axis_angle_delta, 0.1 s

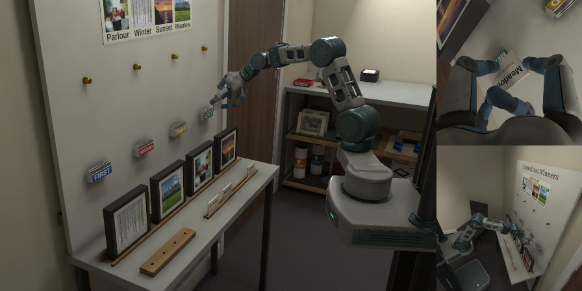R 563 -523 331, 67 -29 -69, 63 -28 73, 0, tips 0 -37 158, 45 0 159, 0 -24 98, -45 0 159. Camera 447 1151 809, 6 -92 -38, -100 -7 1

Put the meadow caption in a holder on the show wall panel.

position: 3.2 -3.7 1.3; rotation: -0.57 -0.78 -0.26 0.6; thumb: 0.0 0.0 0.0; index: -1.4 0.0 -0.3; middle: 0.0 0.0 0.1; ring: 1.5 0.0 -0.3
